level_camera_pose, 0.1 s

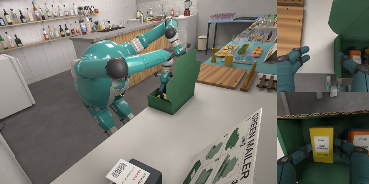R 106 475 812, -8 99 -10, 66 12 74, 48, tips 0 -34 146, 12 31 147, -12 31 147. L 265 380 981, 36 87 -34, -67 -1 -74, 65, tips 0 41 145, 12 -41 147, -12 -40 147. Base. Camera 1326, -5 47 88, 99 11 0
R526619453492599490566512574048t500500500i500500500m500500500 L566595495536587466433499426065t500500500i500500500m500500500 B500500500

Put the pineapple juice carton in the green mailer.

R526620453492599490566513574033t500509498i500494499m500494499
